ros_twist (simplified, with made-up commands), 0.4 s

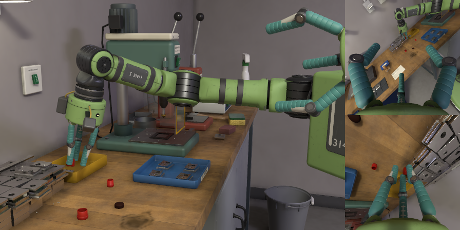R 614 -361 968, 20 -11 -97, 92 38 14, 22. L 441 102 1207, 29 -94 -20, -96 -29 0, 102. Camera 819 495 1251, -46 -86 -21, -88 47 0

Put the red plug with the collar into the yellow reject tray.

right_twist: {linear: {x: -0.068, y: -0.224, z: -0.032}, angular: {x: -0.51, y: 0.40, z: 0.26}}
right_gripper: {position: 0.019}
left_twist: {linear: {x: 0.000, y: 0.000, z: 0.000}, angular: {x: 0.00, y: 0.00, z: 0.00}}
left_gripper: {position: 0.102}
